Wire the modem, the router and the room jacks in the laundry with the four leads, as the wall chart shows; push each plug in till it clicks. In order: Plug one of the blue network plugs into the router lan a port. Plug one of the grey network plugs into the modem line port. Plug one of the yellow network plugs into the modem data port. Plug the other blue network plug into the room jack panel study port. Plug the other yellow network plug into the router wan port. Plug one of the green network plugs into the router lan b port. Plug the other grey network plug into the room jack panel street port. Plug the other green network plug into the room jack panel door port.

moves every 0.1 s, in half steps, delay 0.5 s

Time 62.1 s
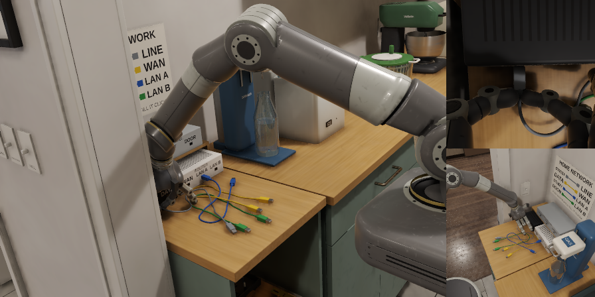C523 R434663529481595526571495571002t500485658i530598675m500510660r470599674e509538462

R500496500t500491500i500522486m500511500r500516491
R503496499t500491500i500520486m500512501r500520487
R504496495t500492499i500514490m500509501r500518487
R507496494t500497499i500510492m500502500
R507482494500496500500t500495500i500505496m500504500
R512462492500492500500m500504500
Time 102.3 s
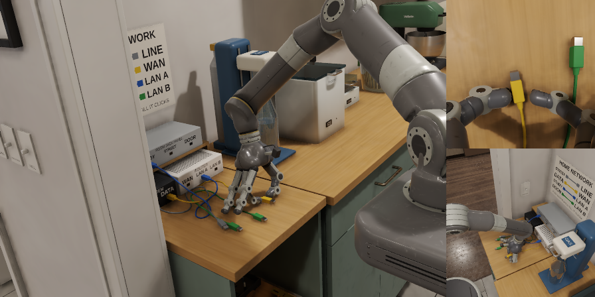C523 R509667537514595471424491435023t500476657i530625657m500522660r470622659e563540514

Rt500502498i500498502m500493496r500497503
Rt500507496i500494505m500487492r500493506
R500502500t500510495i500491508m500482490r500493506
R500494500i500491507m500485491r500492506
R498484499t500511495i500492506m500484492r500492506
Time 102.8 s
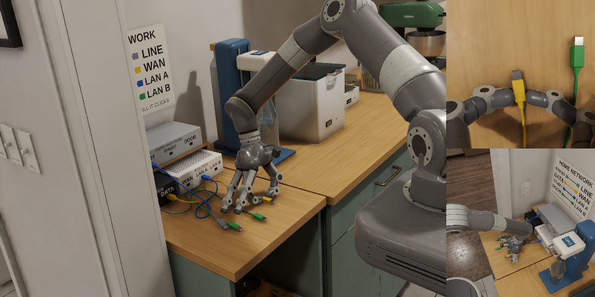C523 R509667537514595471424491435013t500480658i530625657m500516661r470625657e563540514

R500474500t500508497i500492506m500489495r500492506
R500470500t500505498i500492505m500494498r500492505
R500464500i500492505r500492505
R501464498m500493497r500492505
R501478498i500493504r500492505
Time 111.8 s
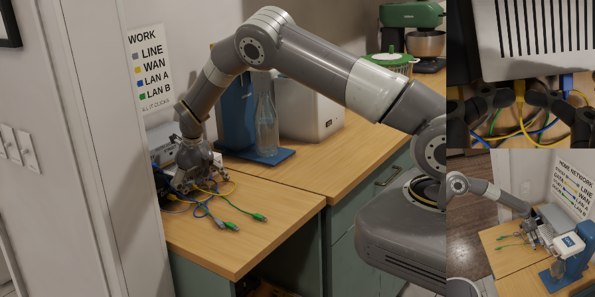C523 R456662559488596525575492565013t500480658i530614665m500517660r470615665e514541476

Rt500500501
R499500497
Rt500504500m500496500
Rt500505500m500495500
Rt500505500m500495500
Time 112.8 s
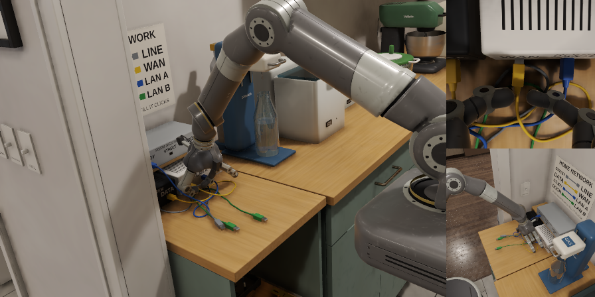C523 R460663556480594526570495572012t500481658i530624657m500516660r470625657e520534478

Rt500499500m500498500
Rt500502498i500499501m500496498r500499501
R499500502t500504497i500496503m500494496r500494505
R497500503i500494505r500493506
R496500505i500493506r500493506
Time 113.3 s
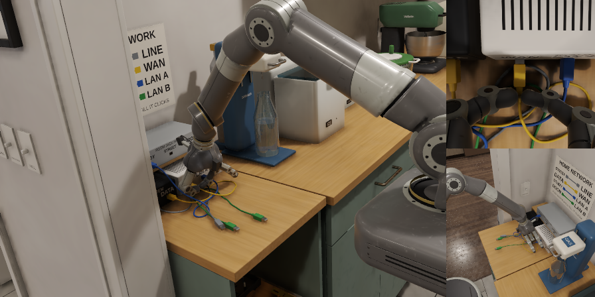C523 R460663556480595526570495572002t500485659i530624657m500510661r470625657e520534478

R493498506i500492506r500492506
R493496506i500493505r500492506
R492496508i500496503
R489496510i500496503r500495503
R488496512i500495503m500494497r500496502
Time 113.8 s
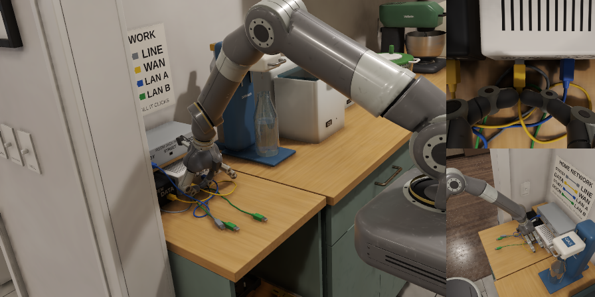C523 R460663556480595526570495572001t500485658i530619662m500509660r470619662e520534478

R487496514t500504498i500496503m500493497r500496503
R489498510t500505498i500495503r500494504
Ri500494504m500492496r500492505
Rr500495503
Ri500495503r500496502
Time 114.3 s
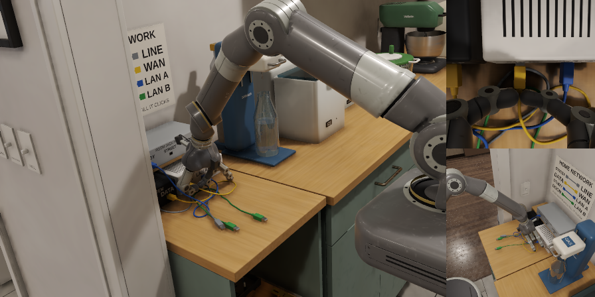C523 R459662557481595526570495572001t500485658i530611668m500509660r470609669e519535478

Rt500505497i500496502r500496502
R491496511
R488496512i500497501r500496502
Ri500497501r500497501
hold
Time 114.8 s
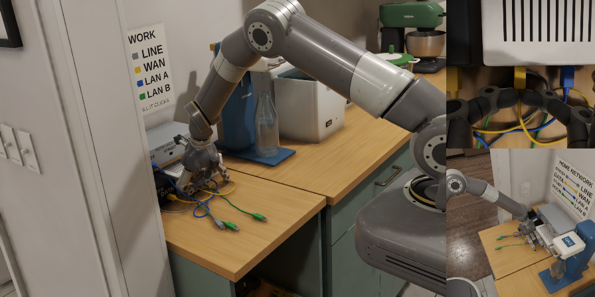C523 R458663557481595526570495572001t500485658i530603673m500509660r470601673e519536478

Ri500496502r500497501
hold
Ri500497501
R495496507t500501498i500506497m500497497r500506497
R498496504t500495500i500517491m500506499r500512494
R502496501t500491501i500522487m500512500r500522487
R503496497t500490502i500518488m500513501r500520487
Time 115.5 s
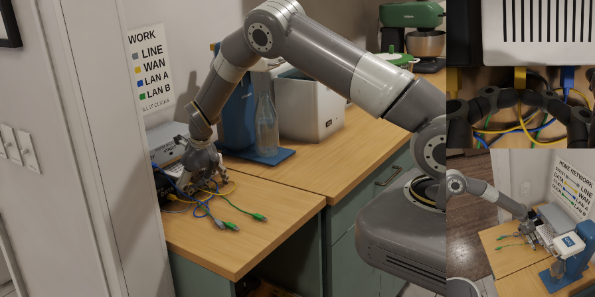C523 R458663557481595526569495572001t500486658i530596676m500509660r470597675e519536479

R504498495t500490502i500511491m500509501r500514490
R507498494t500495500i500510492r500508493
R510482491500496500500t500499499m500501500r500505495
R516464488500492500500
R527454484500480500500r500505496
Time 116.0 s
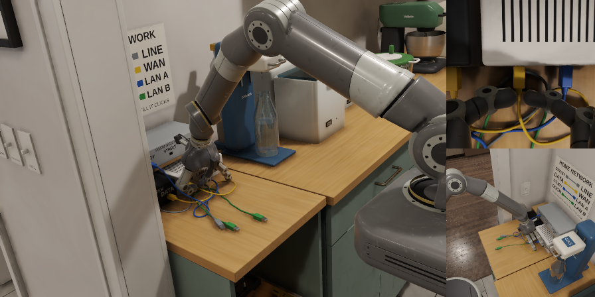C523 R459662557480594526570495572016t500479658i530615665m500518660r470616665e519535478

R536458479500468500500r500503497
R539466482500464500500r500505496
R536472483498464499500r500502498e566462529
R534476482498462499500
R534478482498462499500
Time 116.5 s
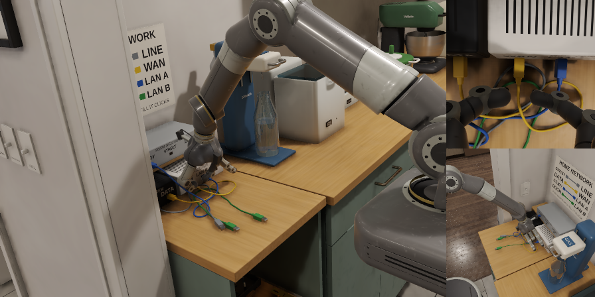C523 R462656554478594525563494577024t500475658i530625657m500522660r470621661e525527477

R534478482498464499500
R533478484498464499500
R533478484498462499500
R533480484500462500500
R531484483498464499500
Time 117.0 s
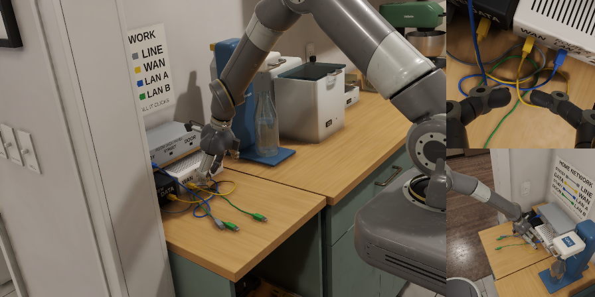C523 R472648549471594516532494594024t500475658i530625657m500522660r470625657e542516483

R526486481497464501500
R523490482497464501500
R523494482498464499500
R519498482500464500500
R517500481500462500500
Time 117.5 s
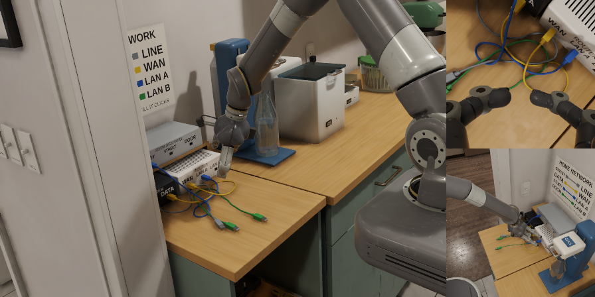C523 R481642544468595506497493600024t500475658i530625657m500522660r470625657e556512487

R517500481498462499500
R515500480498464499500
R515500480500464500500
R517500481500464500500
R515500480498464499500
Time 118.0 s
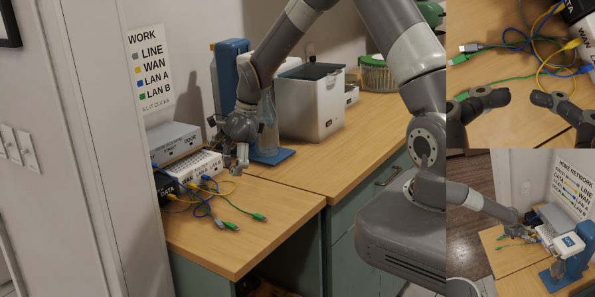C523 R487640538468594494462493592024t500475658i530625657m500522660r470625657e564511491

R515500480498464499500
R515500480500462500500
R515500480500462500500
R515500480500464500500
R515502480500464500500
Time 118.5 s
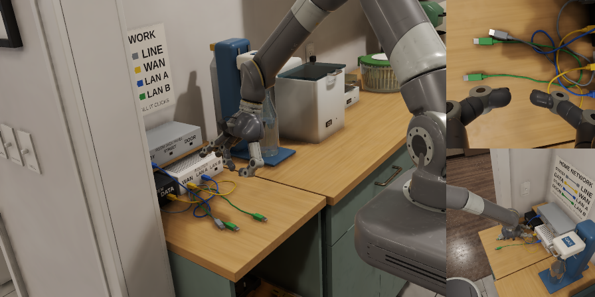C523 R491640532472594483432493573024t500475658i530625657m500522660r470625657e569512494

R513504480498464499500
R513506481498464499500
R509508484500464500500
R506512485501464498500
R504516486501462498500
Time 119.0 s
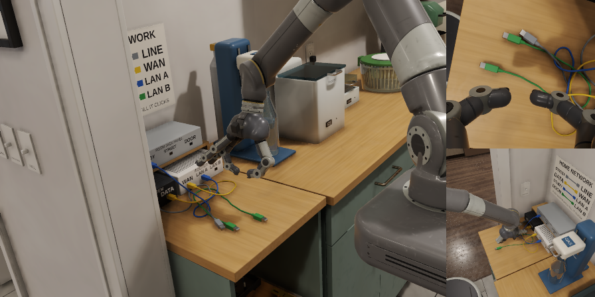C523 R496640527479594475411492544024t500475658i530625657m500522660r470625657e571514496

R501520487500462500500
R500524489500464500500
R500524491500464500500
R498524490500464500500
R499524488500462500500e486524516
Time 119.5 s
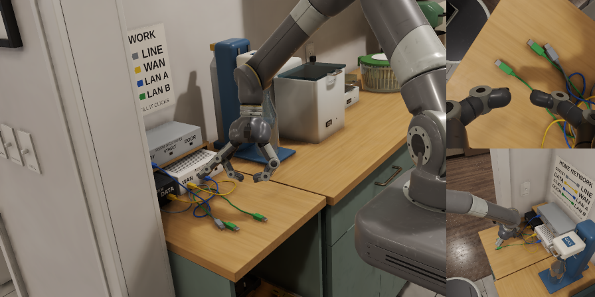C523 R498643522490595469401492510024t500475658i530625657m500522660r470625657e569517499

R501524487500462500500
R500524491500464500500
R499524488500464500500
R499522488502466501500
R501514494502480501500
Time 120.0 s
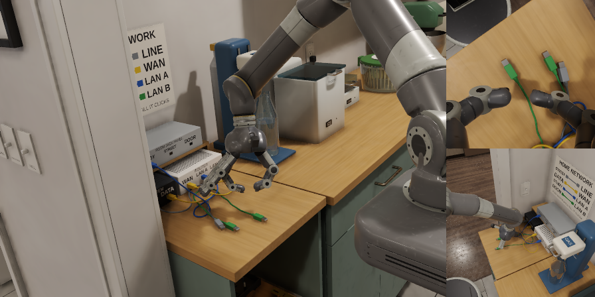C523 R499650519501594467404492474024t500475658i530625657m500522660r470625657e565523503

R501504498500494500500
hold
hold
R508518492
R517536486
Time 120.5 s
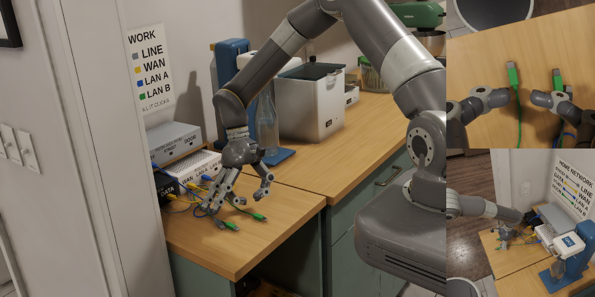C523 R499656516510595469416491446024t500475658i530625657m500522660r470625657e561528505

R516542489502500501500
R507538494
R503530497
R500520500
R500510500
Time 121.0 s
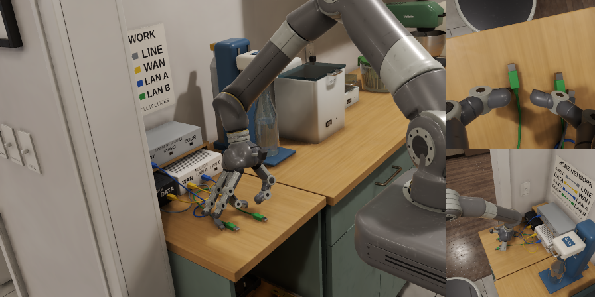C523 R501660515510594469416492446024t500475658i530625657m500522660r470625657e561529506

hold
Rt500500501
Rt500503501m500496500
Rt500504501m500495500
hold
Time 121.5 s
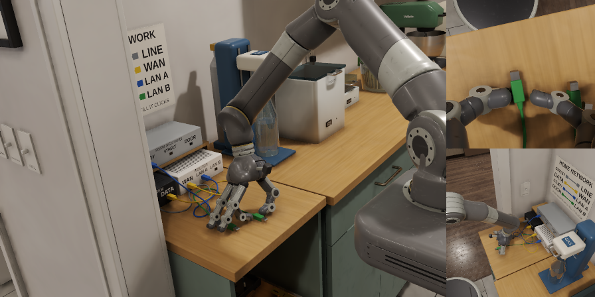C523 R502667514510595470416492446023t500476657i530625657m500522660r470625657e559532508

Rt500503501m500495500
Rt500503501m500495500
Rm500495500
Rt500500499i500499501m500497498r500499501
Rt500504497i500496503m500490494r500494505
Rt500509495i500492506m500484490r500493506
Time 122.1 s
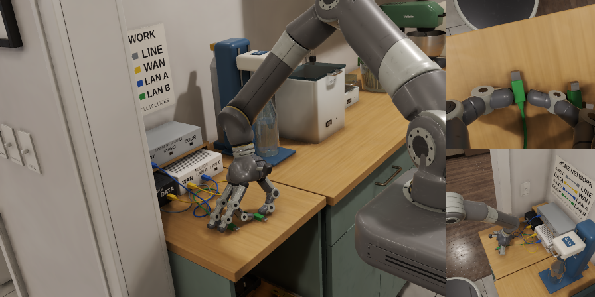C523 R502667514510595470416492446015t500479657i530625657m500518660r470625657e559532508

Rt500510495i500493506m500484491r500493506
R500500500t500511495i500492506m500484492r500492506
R500494500i500492506r500492506
R500484500t500511495i500492506m500484492r500492506
R500476500i500492505m500483491r500492505
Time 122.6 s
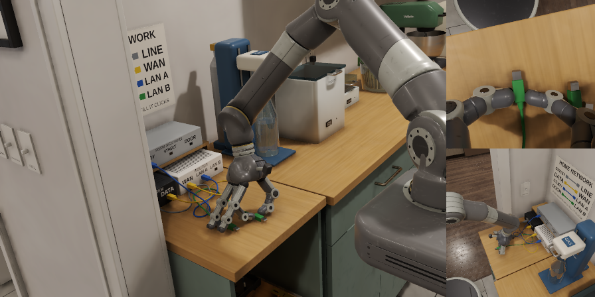C523 R502667514510595470416492446011t500480657i530622659m500514659r470622659e559532508

R500470500t500508496i500492505m500488494r500492505
R500464500t500505498i500492505m500493497r500492505
R500464500i500492505r500492505
R500476500i500493504r500492504
Ri500496502r500495503
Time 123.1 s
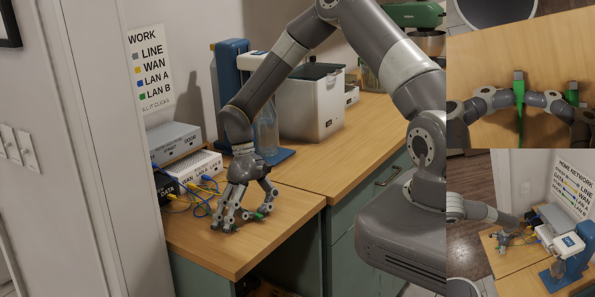C523 R502665514510595470416492446009t500481657i530611668m500514659r470612667e560530507

hold
Ri500499500r500497501
Ri500499500r500499500
R500498500500502500500
R500490509500516500500i500497501r500498501
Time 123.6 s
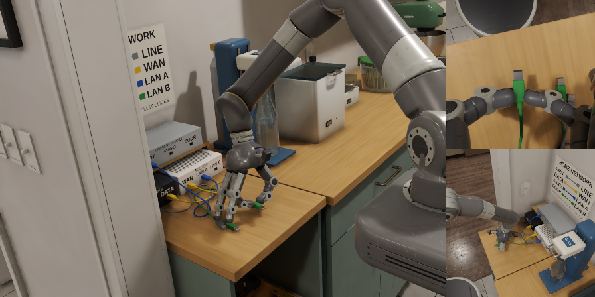C523 R502657514510595470416492446010t500481657i530599675m500514660r470600674e562526505

R502480521500530500500
R504476526500536500500t500506497m500492496r500497501
R503476523500536500500t500507496m500490495
R501478522500536500500t500508496m500488494
R502478525500536500500t500509495m500486493
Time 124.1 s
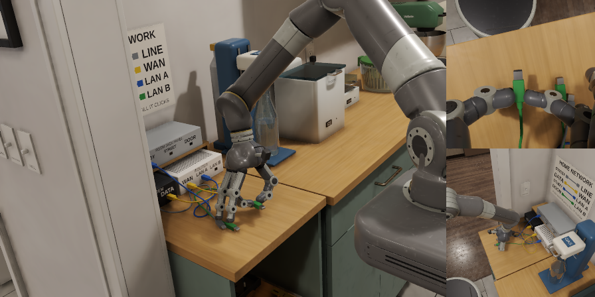C523 R501656515509595469413492451010t500481657i530597675m500514660r470597675e563525504

R502476525500536500500t500510495m500485492
R502478525500536500500t500511494m500483491
R502482525500536500500
R501484527500536500500t500512493m500482490
R501488527500536500500
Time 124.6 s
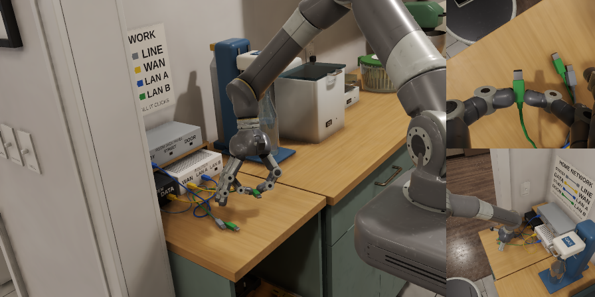C523 R502650522498595468402492483010t500481657i530595676m500514660r470594676e568521503

R500492529500536500500e516494498
R500494530502536501500
R498496530502536501500
R498498530500536500500
R499500532500536500500
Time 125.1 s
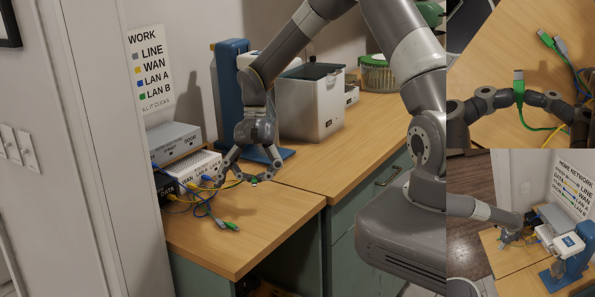C523 R502645529488595471402493518009t500481657i530595676m500514660r470594676e571518500

R499502532500536500500
R499500532502536501500
R500500530502536501500
R498500530500536500500
R497500531500536500500
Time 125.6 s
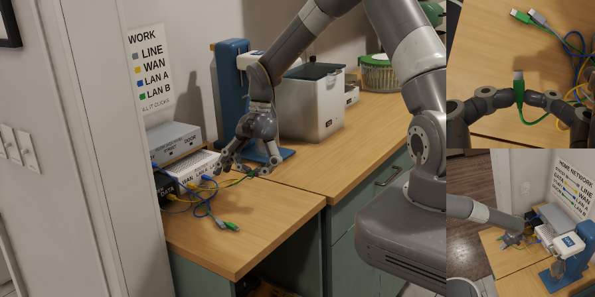C523 R501644538479595477414493551009t500481657i530595676m500514660r470594676e573517500

R497498531500534500500
R499498532502536501500
R499500532502536501500
R498502530500536500500
R495504531500536500500
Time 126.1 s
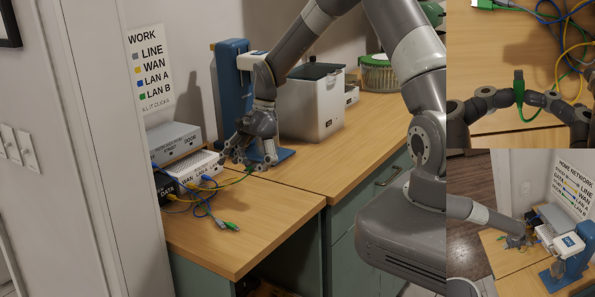C523 R501644547472595486437493577009t500481657i530595676m500514660r470594676e572517499

R492506529502536501500
R492508527501536498500
R491510525501536498500
R489512524502536501500
R489514524502536501500
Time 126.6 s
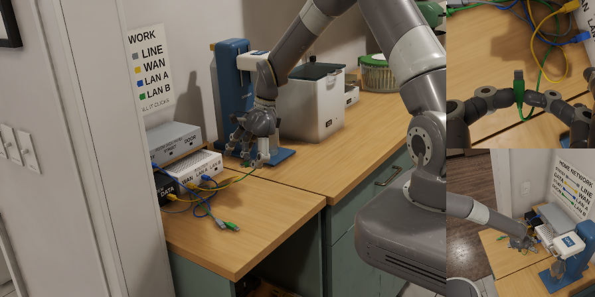C523 R500645556469595496467493594009t500481657i530595676m500514660r470594676e569517498

R488516523500536500500
R486518522500536500500
R486518522501536498500
R484518521501536498500
R484518521502534501500
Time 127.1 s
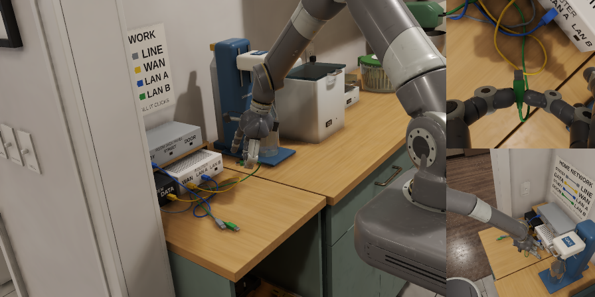C523 R497648563470595507502493600009t500481657i530595676m500514660r470594676e562518497

R484518521502534501500
R484516521501536498500
R479516519501536498500
R477514518502536501500m500483491
R479516519500536500500
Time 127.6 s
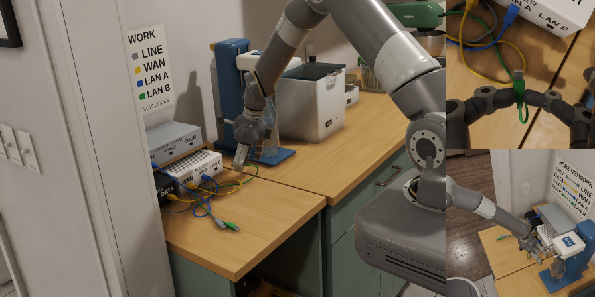C523 R493653570474595516536494593009t500481657i530595676m500514660r470594676e551522496

R479514517500534500500
R485508509503520499500
R495502502503506499500
Rt500511494i500499500m500485493
Rt500508496i500498501m500490496r500499500
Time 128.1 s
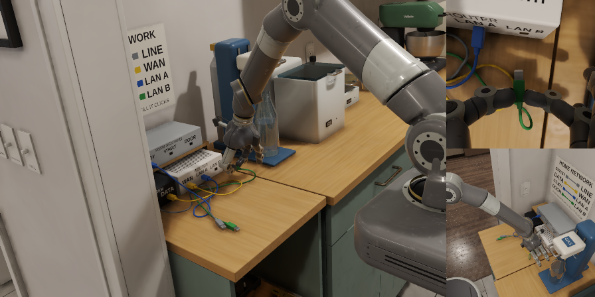C523 R488657576482596523566495575009t500481657i530595676m500514660r470594676e537529492

Rt500506497m500493498
R497500501
R490508509495498496500i500501500m500492497r500501500
R480518515490498493500
R476520520490498493500
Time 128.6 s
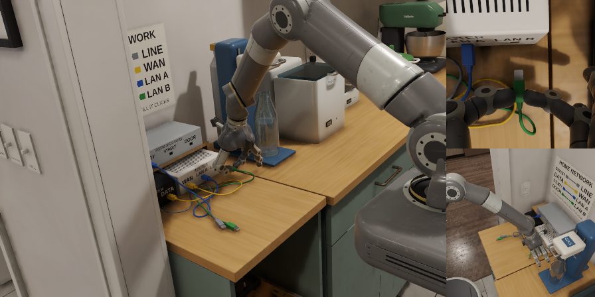C523 R486658577484595525572494569009t500481657i530594676m500514660r470594676e533531491

R478510521493498495500
R482502516
R485500513
R487500510
R490500507
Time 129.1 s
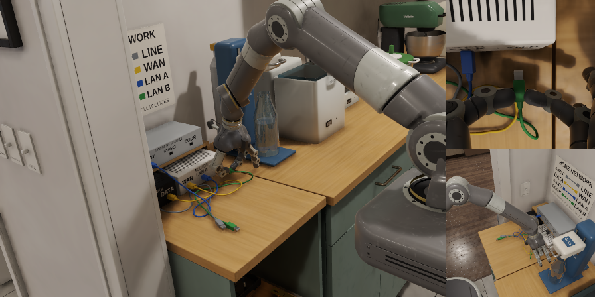C523 R482661580488597520571495570010t500481657i530595677m500514661r470594676e530538494

R493500506
R493500506
hold
Rm500491496
R497500501t500507496m500489495
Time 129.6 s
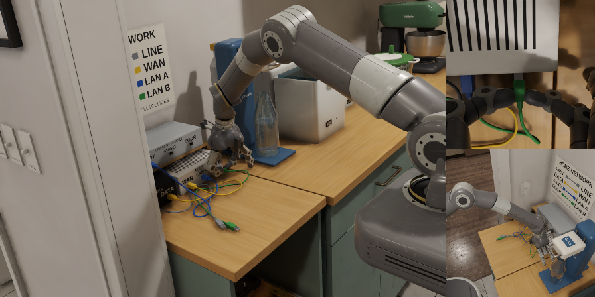C523 R479662583489598519571495570010t500481657i530595677m500514661r470594676e528544496

Rt500508496m500488494
Rt500511494i500500499m500484491r500501500
R496500505t500514492m500479487
R492500508t500515491m500477486
R491500509r500499500
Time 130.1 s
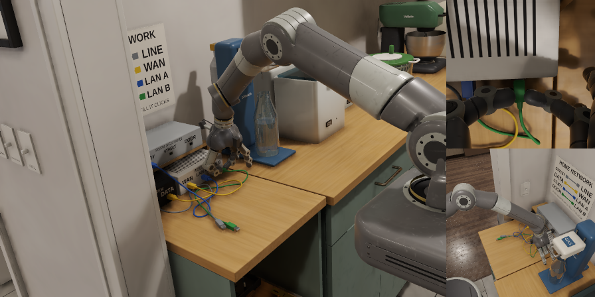C523 R478662584489598519571495570010t500481657i530595677m500514661r470594676e528545496

R488500512
R490502513
R488500512
R488500512500500500500
R487500514t500514492i500500501m500476485
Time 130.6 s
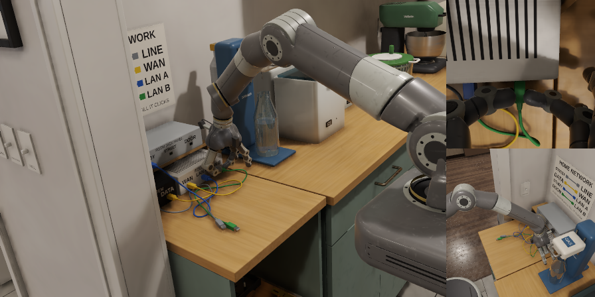C523 R477662584488598518571495570009t500482657i530595676m500514660r470595676e527546497

hold
hold
hold
R497498507t500511494m500482489
R500498504t500504498m500493497
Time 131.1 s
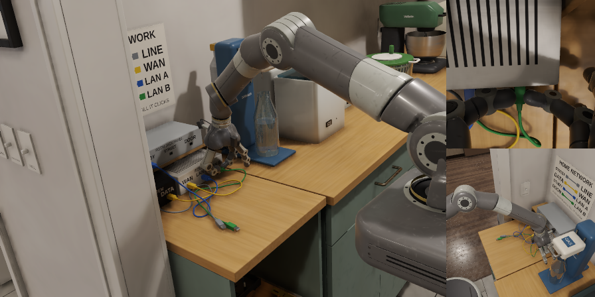C523 R476662585488598518571495570008t500482657i530595676m500514660r470594676e527547497

R501500503t500499500m500501500
Rt500498500m500502500
Rt500497500m500503500
R503496499t500496500m500503500
R510482491500496500500t500494501i500515492m500507500r500515492
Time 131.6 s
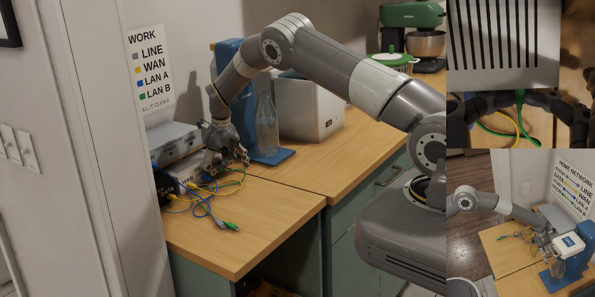C523 R476662585488598518571495570009t500482657i530595677m500514660r470594676e527547497

R519466482500492500500t500496501i500517491m500505500r500520489
R525456467500482500500t500498501i500517490r500522486
R528456456500470500500i500514490r500517488
R527464453500464500500i500511491r500512491
R525474454500464500500t500501500i500511491e547446492
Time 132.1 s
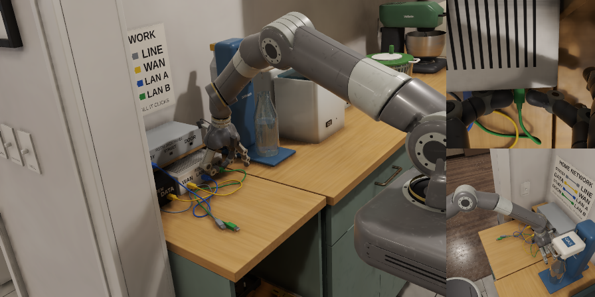C523 R477660585488598518570495571018t500477657i530597676m500518660r470597675e528545497

R520478454500464500500r500503497
R520478454499462502500r500501499
R518478453499462502500r500501499
R519478456500464500500i500501499r500504496
R518480455498464499500
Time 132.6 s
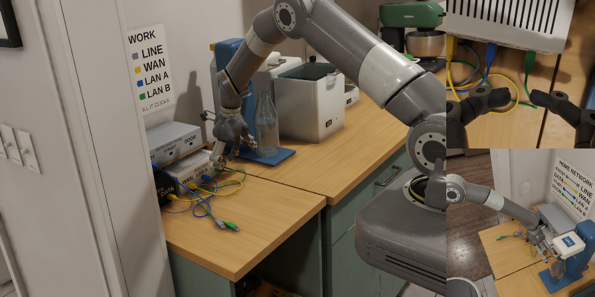C523 R483650573483597516548494587023t500475658i530620661m500522660r470624658e538528492

R515482456497464501500r500503497
R511486461499462502500r500504496
R507488464499462502500
R505492465497464501500r500504496
R501494468497464501500
